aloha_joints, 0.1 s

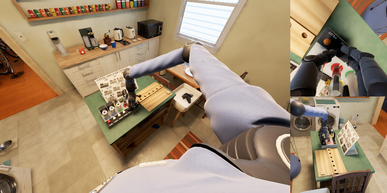R joints 87 26 -112 99 -67 -7 12, 729 -72 940, 0 0 -100, -87 49 0, 13, tips 0 -19 176, 15 16 178, -15 18 178. Torso joints 911. Base. Head -17 49. Camera 149 -12 1727, 62 -20 -76, -29 -96 1
[1.513, 0.456, -1.961, 1.734, -1.163, -0.127, 0.210, 0.09, 0.000, -0.019, 0.176, 0.015, 0.016, 0.178, -0.015, 0.018, 0.178, 0.911, 0.000, 0.000, 0.000, -0.294, 0.847]

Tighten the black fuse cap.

[1.501, 0.464, -1.930, 1.736, -1.190, -0.132, 0.458, 0.00, 0.000, -0.007, 0.172, 0.015, 0.009, 0.175, -0.015, 0.007, 0.175, 0.906, 0.000, 0.000, 0.000, -0.294, 0.847]
